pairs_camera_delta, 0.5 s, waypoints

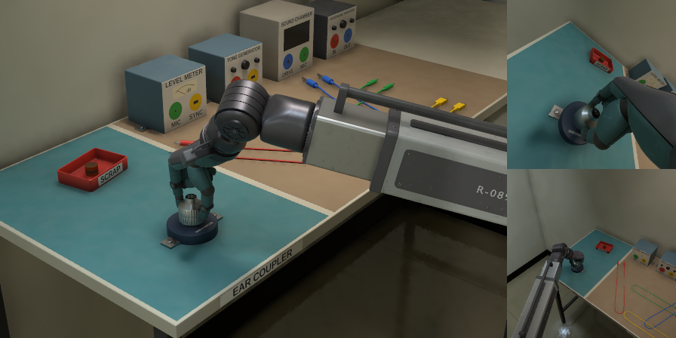R -101 60 1278, -1 88 47, -65 -36 67, 15, tips 10 22 122, 19 71 123, 7 32 70, -8 29 64, -17 31 57. Base. Camera 695, 0 -88 -47

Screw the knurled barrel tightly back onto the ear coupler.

position x=+0 y=+0 z=+0 rotation rx=+0.0 ry=+1.2 rz=+0.6 grip=+2 thumb thumb_x=-1 thumb_y=-1 thumb_z=+0 index index_x=+0 index_y=+0 index_z=+0 middle middle_x=+0 middle_y=+0 middle_z=+0 ring ring_x=+1 ring_y=+0 ring_z=+0 little little_x=+1 little_y=+0 little_z=+1 | base forward=+0 left=+0 turn_left=+0.0
